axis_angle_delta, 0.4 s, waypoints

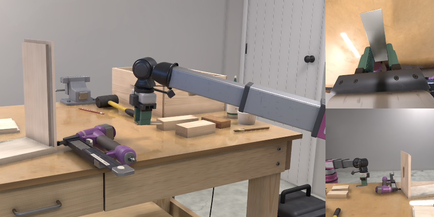R 548 -749 72, 1 -7 -100, 2 100 -7, 31. Camera 1246 542 415, -51 -84 -20, -86 51 2

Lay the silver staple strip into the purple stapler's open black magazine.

position: 3.5 1.7 4.2; rotation: -0.30 -0.16 0.94 23.6; gripper: 2.7
